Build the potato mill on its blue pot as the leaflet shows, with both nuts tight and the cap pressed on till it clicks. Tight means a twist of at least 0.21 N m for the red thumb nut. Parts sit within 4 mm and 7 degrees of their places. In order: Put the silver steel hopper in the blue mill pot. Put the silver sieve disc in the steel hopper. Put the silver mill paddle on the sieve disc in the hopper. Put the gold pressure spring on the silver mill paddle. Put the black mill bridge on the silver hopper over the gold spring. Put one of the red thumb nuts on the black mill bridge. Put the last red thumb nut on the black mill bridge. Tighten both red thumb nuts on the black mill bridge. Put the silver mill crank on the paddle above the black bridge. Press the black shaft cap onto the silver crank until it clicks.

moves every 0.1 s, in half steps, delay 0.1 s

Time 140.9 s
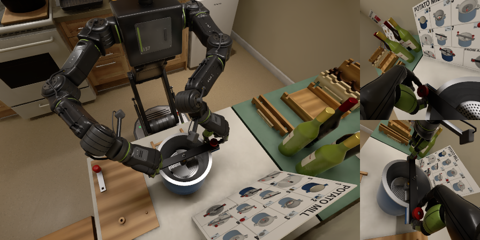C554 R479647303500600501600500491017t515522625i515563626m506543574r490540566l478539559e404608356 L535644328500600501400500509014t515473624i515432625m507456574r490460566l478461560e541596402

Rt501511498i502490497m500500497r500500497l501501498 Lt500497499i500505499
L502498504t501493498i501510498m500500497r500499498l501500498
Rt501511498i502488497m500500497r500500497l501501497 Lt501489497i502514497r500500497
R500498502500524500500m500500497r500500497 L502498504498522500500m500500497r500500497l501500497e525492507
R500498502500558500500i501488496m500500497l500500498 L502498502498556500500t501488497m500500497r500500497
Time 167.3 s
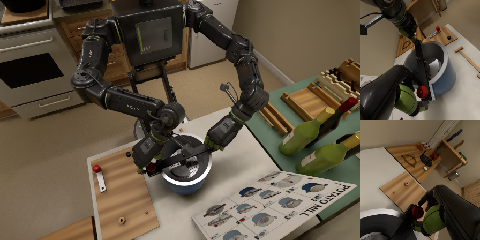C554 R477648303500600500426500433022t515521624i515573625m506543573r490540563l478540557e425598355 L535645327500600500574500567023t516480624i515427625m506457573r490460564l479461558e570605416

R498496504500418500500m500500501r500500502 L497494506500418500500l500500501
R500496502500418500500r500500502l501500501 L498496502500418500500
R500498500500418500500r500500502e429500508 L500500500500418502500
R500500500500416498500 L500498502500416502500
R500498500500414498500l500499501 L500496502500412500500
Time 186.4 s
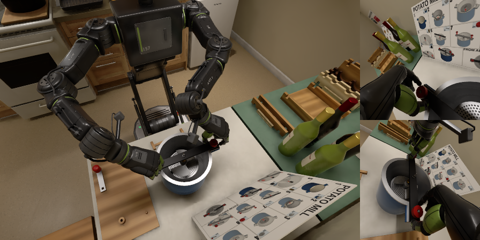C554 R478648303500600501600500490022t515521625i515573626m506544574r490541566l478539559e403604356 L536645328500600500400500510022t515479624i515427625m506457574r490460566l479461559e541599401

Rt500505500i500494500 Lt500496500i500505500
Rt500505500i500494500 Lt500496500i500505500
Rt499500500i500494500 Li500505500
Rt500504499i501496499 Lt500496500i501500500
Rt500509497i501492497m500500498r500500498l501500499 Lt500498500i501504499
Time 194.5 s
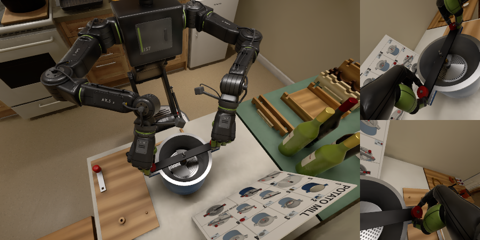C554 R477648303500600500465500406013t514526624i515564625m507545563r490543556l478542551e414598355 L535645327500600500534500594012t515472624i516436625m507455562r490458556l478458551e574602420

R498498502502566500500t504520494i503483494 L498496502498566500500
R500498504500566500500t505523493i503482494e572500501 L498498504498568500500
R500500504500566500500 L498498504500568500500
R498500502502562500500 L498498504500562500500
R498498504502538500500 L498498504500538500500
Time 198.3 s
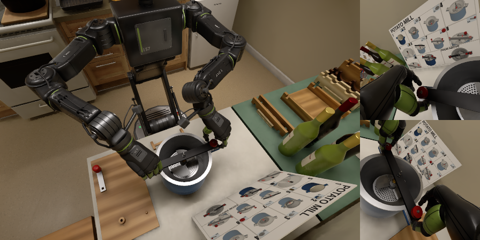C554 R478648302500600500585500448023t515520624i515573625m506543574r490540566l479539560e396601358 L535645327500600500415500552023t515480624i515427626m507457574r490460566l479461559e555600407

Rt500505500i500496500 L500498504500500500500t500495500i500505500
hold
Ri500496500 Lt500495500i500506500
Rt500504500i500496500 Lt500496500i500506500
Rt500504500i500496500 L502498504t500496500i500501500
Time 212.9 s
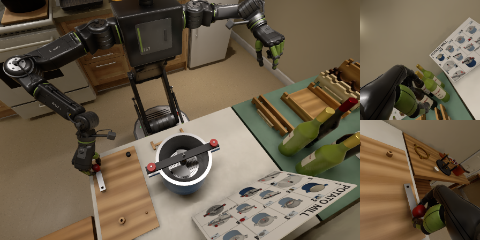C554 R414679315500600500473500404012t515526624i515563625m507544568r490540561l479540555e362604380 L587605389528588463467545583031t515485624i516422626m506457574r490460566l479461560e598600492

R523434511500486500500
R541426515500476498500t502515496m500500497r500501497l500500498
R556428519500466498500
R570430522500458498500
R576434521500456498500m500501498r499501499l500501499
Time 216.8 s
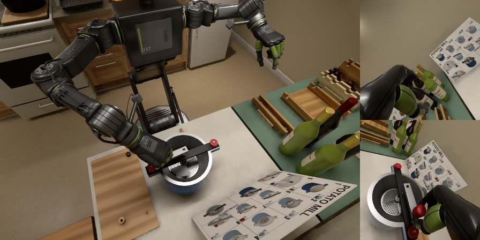C554 R487637306502600505594500465012t515527624i515563625m507545563r490542556l478542551e404596356 L588605389528589463467545583031t515485624i516422626m506457574r490460566l479461560e598600493

R498504500502502504500
R498502500
hold
hold
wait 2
R498498504500502500500
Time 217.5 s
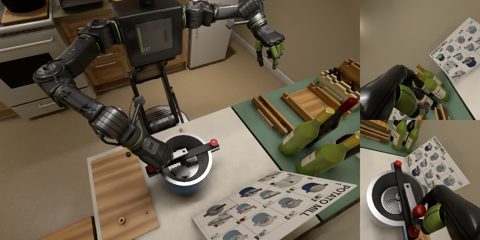C554 R487638305500600506593502464012t515527624i515563625m507545563r490542556l478542551e406596356 L588605389528589463467545583031t515485624i516422626m506457574r490460566l479461560e598600493

R498498504500502502500
R496498504500502502500
R498502504
R498506502
R498510502
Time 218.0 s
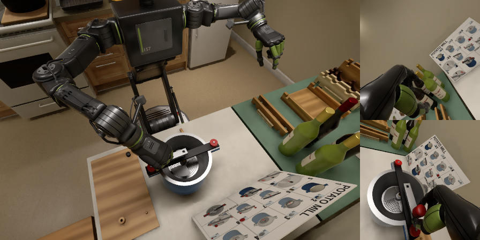C554 R487639306499600506593503463012t515527624i515563625m507545563r490542556l478542551e405596356 L588605389528588463467545583031t515485624i516422626m506457574r490460566l479461560e598600493

R498510502e500500500
R498508502e500500500
R498504502e500502500
Re504500498
R500498502
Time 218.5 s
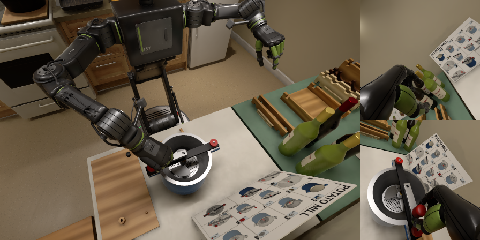C554 R487642306499600506593503463012t515527624i515563625m507545563r490542556l478542551e405596356 L588606389528588463467545583031t515485624i516422626m506457574r490460566l479461560e598600493

R500498502
hold
R496498502t503515496r500501500
R496500502
hold
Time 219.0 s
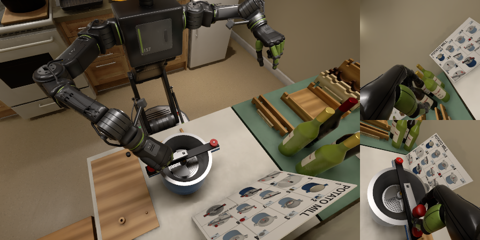C554 R487642306499600506593503463012t516527624i515563625m507545563r490543556l478542551e405596356 L588605389528588463467545583031t515485624i516422626m506457574r490460566l479461560e599601492

hold
R498498500
hold
R500500500
hold
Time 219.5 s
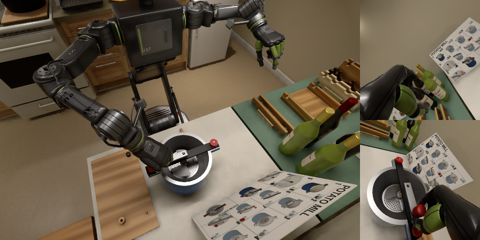C554 R487643306499600506593503463012t516527624i515563625m507545563r490543556l478542550e405596356 L588605389528589463467545583031t515485624i516422626m506457574r490460566l479461560e599601492

R500498502
R500498504
R500500504
R498502502
R496504502
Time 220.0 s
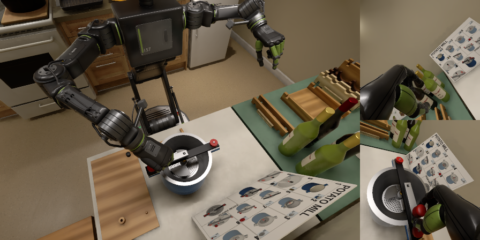C554 R487643306499600506593503463012t516527624i515563625m507545563r490543556l478542550e405597356 L588605389528589463467545583031t515485624i516422626m506457574r490460566l479461560e599601492

R496504502
R498504502
R498502502t501514496i502485495
hold
hold
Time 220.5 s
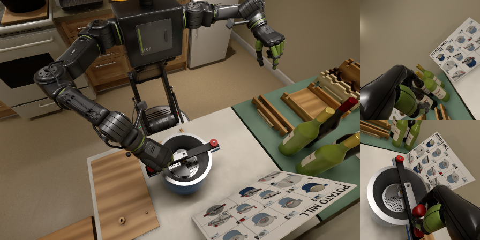C554 R487645306499600506593503463012t516527624i515563625m507545563r490543556l478542550e405597356 L588605389528589463467545583031t515485624i516422626m506457574r490460566l479461560e599601492

Rt501511498i502489497
Rt500504499i500496499
Rt500499500i500501500
Rt500497500i500503500
Rt500496500i500505500
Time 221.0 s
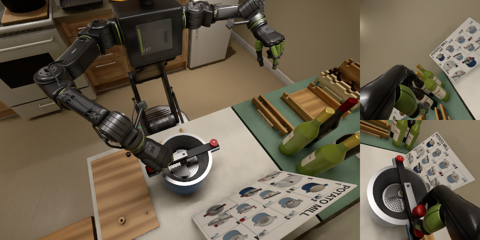C554 R487645306499600506593503463015t515524624i515565626m507545563r490543556l478542550e405597356 L588605389528589463467545583031t515485624i516422626m506457574r490460566l479461560e599601492

Rt500489500i500513500m500501503r500498503l500498504
Rt500492500m500500506l500499503
Rt500497500i500506500r500498507l501498505
Rm499500506r500500504l501499503
Rm499499505r500500503
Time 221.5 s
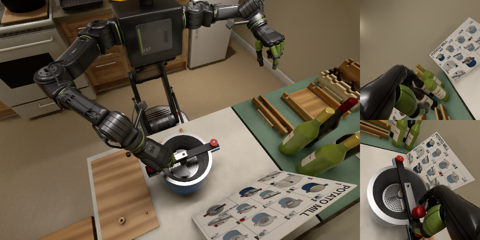C554 R487645306499600506593503463029t515517624i515577626m507545570r490541562l479539556e405597356 L588605389528589463467545583031t515485624i516422626m506457574r490460566l479461560e599601492

Rm500499504r500500502l500500502
R498490502r500500502
R498478502m500500501r500500502l500500502
R496458504r500500502l500500502
R491446507496502498500
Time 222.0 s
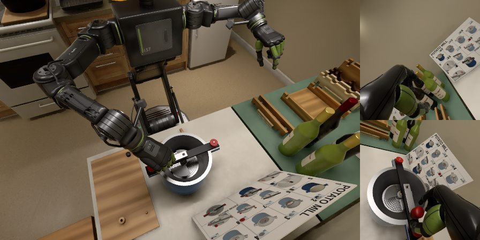C554 R487640306499600506593503463028t515517624i515576626m506544574r490541565l478539559e405596356 L588605389528589463467545583031t515485624i516422626m506457574r490460566l479461560e599601492

R474446517487504494500r500499501l501500501
R454460529479506491500
R435492541473510489500
R424526547473512489500e383514551
R422556549483512492500e399522552
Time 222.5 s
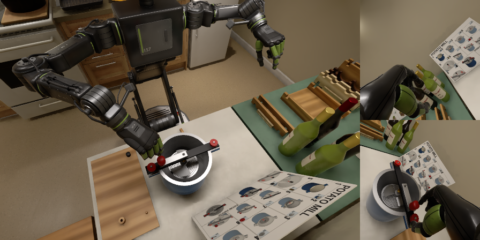C554 R474635313506599486589488457028t515517624i515576626m506544574r490540566l479539560e383595364 L588605390528588463467545583031t515485624i516422626m506457574r490460566l479461560e598600493

R428574548493510495500e417528551
R435588543498510498500e434530547
R437588539502510500500
R435588541510510503500
R435584539515510506500
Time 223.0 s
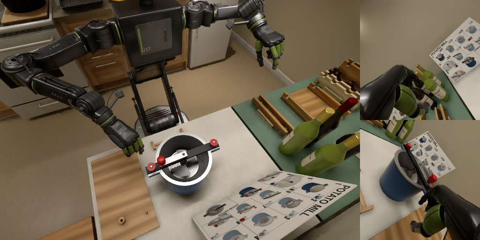C554 R454660326505599486584488447028t515517624i515576626m506544574r490540566l479539560e365602377 L588605389528589463467545583031t515485624i516422626m506457574r490460566l479461560e599600492

R439580535519510506500
R446572530519508506500
R461552522517506506500
R476532515512504503500
R489512509506502503500
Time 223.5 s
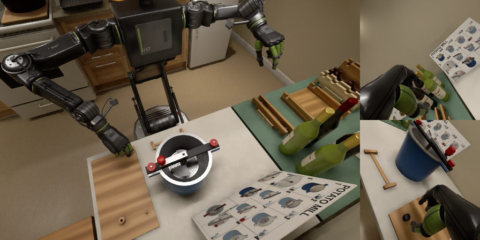C554 R443674333501600499581499442028t515517624i515576626m506544574r490540566l479539560e360605382 L587605389528588463467545583031t515485624i516422626m506457574r490460566l479461560e599600492

R496502504
hold
hold
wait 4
R502498502
hold
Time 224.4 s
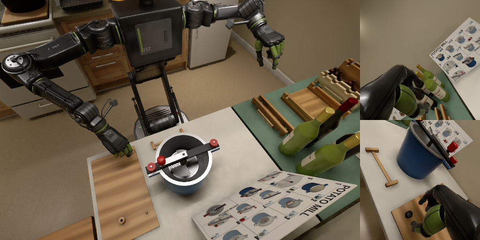C554 R443675333500600500581500441028t515517624i515576626m506544574r490540566l479539560e360605382 L587605389528588463467545583031t515485624i516422626m506457574r490460566l479461560e599600492

hold
hold
R500506502t500505500i500494500
R500514500
R500526500i500495500
R502534502t500501500
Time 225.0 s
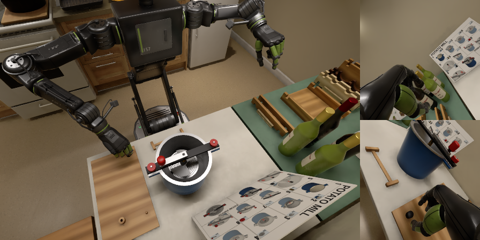C554 R443677333500600500581500441021t516521624i515572626m506544574r490540566l479539560e361606381 L587605389528588463467545583031t515485624i516422626m506457574r490460566l479461560e599600492

R502536502t500505499i501493498m500500499r500500499l500500499
R500532502t500501500i500497499m500500501r500501500l500499500
R500524502t500505499i500494499m500500499r500500499l500500499
R500514502t499498501i499503501m500500501r500500501l500500501
Rt500503500i500499500m500500499r500500499l500501500
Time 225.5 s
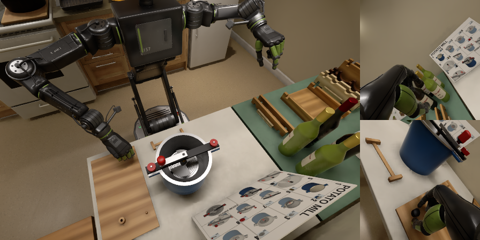C554 R443686333500600500581500442014t516525624i516566625m506543573r490540565l479539559e363608379 L587605389528589463467545583031t515485624i516422626m506457574r490460566l479461560e599600492

Rt500499501i500504501m500500501r500500501l500500501
Rt500505500i500497500
Rt500505500
Rt500505500i500495500
Rt500504500i500496500
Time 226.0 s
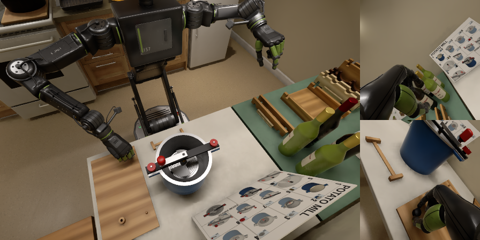C554 R443686333500600500581500442009t516530624i516565625m506543574r490540566l479539560e363608379 L587605389528588463467545583031t515485624i516422626m506457574r490460566l479461560e599600492

Rt500504500i500496500
Rt499504500i500495500
Rt500503499i500497499r500500499l500500499
Rt500507498i501493498m500500498r500500497l500500498
Rt501510497i501491497m500500497l501500497
Rm500500497r500500497
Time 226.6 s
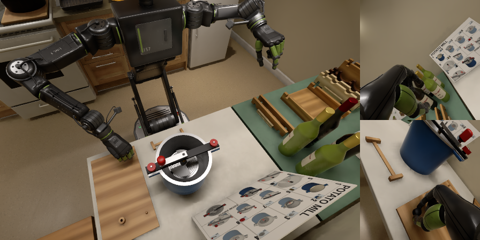C554 R443686333500600500581500442006t515532624i515562625m506544573r490540564l478539559e363608380 L587605389528588463467545583031t515485624i516422626m506457574r490460566l479461560e599600492

Rt501510497i502490497m500500497r500500497l501501497
Rm500500497r500500497
Rm500500497r500500497l500500498
R500496502m500500497r500500497l500500498
R500488502
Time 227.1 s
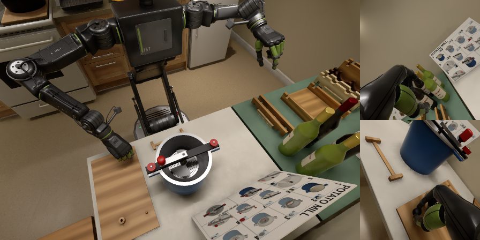C554 R443686333500600500581500442005t515533624i516562625m506544568r490540560l479540555e363608380 L587605389528588463467545583031t515485624i516422626m506457574r490460566l479461560e599600492

R502478500m500500497r500501498l500501498
R510458499e500486498
R521440496m500500497r499501498l500501498e505480493
R537426492
R554420486
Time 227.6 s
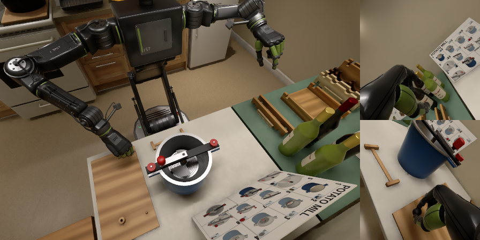C554 R447676332500600500581500441005t515533624i516562625m507544564r490541557l478541552e364605378 L587605389528588463467545583031t515485624i516422626m506457574r490460566l479461560e599600492

R565414481m500501499r500502499l500501499
R571414480
R575414481
R577418481e562468457
R579424479e569466458
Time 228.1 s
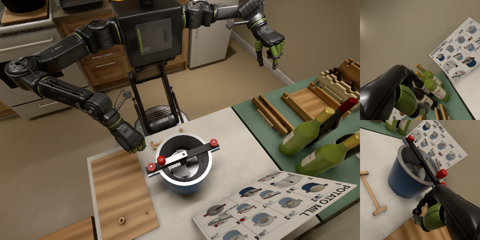C554 R466654326500600500581500441005t515533624i516562625m507545563r490543556l478542551e377599367 L588605389528589463467545583031t515485624i516422626m506457574r490460566l479461560e599600492

R585430476e582470457
R592442475e591472460
R598452473
R596464473
R592472475
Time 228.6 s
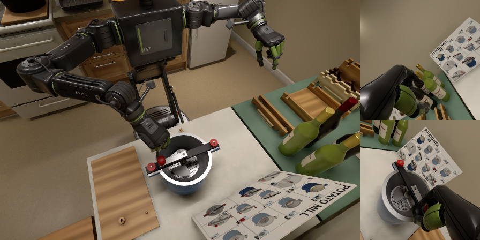C554 R491638319500600501581501441005t515533624i516562625m507545563r490543556l478542551e402592357 L588606389528589463467545583031t515485624i516422626m506457574r490460566l479461560e599600492

R573490480
R550506486
R525514493
R508514497
R498508500
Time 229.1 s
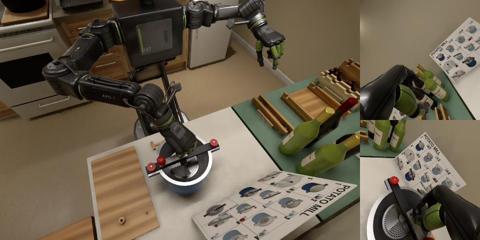C554 R506638314500600500581500441005t515533624i516562625m507545563r490543556l478542551e415592355 L588606390528589463467545583031t515485624i516422626m506457574r490460566l479461560e599600492

hold
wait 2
L498498502
hold
R496498502t502509498
hold
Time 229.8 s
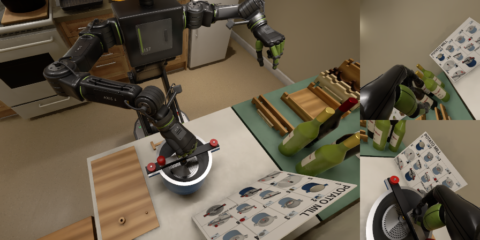C554 R506639314500600500581500441005t515533624i516562625m507545563r490543556l478542551e415593355 L588605390528589463467545583031t515485624i516422626m506457574r490460566l479461560e598600493

R496498502
hold
hold
hold
R496500502
R496502502
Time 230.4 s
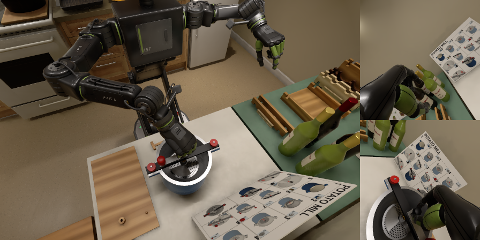C554 R506639314500600500581500441005t516533624i516562625m507545563r490543556l478542551e415593355 L588605390528589463467545583031t515485624i516422626m506457574r490460566l479461560e598600493

R496506502
R496508500500500502500
R496508500
R496508502
R498508502
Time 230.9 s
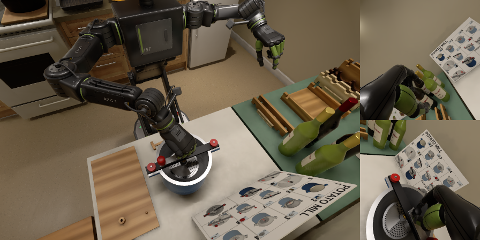C554 R506641314499600500581501441005t516533624i516562625m507545563r490543556l478542551e415594355 L588605390528589463467545583031t515485624i516422626m506457574r490460566l479461560e598600493

R498508502
R498508502
R496508502
R496506500
R498504500
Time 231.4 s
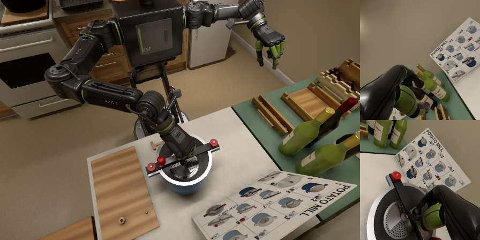C554 R505644314499600500581501441005t516533624i516562625m507545563r490543556l478542551e415595355 L588605390528589463467545583031t515485624i516422626m506457574r490460566l479461560e598600493

hold
R498500502
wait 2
Rt500512496i501488496
R498502502i501487496
R498506502
